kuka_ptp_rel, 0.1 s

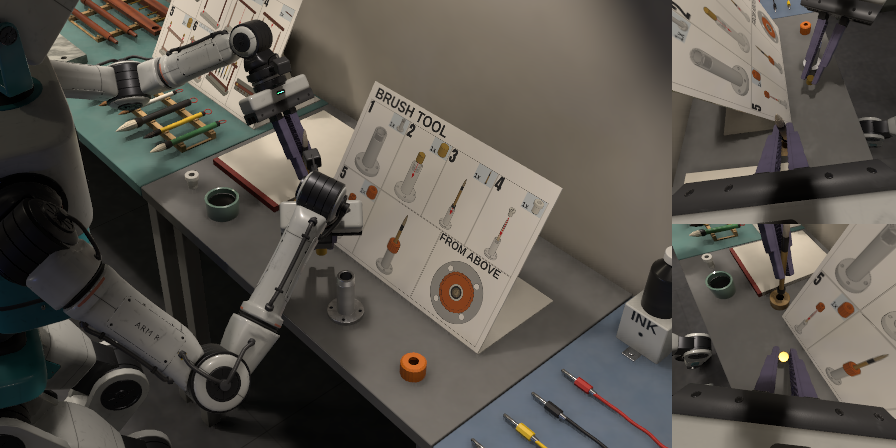R joints 37 25 -22 104 62 -96 152, 509 -107 72, 22 53 -82, 93 -38 1, 19. L joints 56 25 -40 91 71 -88 154, 546 48 110, 17 -55 -82, -96 -29 0, 10. Torso joints 248. Camera 51 -1197 1075, 32 71 -63, 91 -41 0

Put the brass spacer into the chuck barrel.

R: PTP_REL {A1 0.17, A2 1.80, A3 2.23, A4 1.53, A5 1.49, A6 -1.62, A7 1.24}
R: GRIP(0.3)
L: PTP_REL {A1 1.27, A2 -2.44, A3 -0.82, A4 -1.03, A5 -0.08, A6 -0.48, A7 0.00}
L: GRIP(0.0)
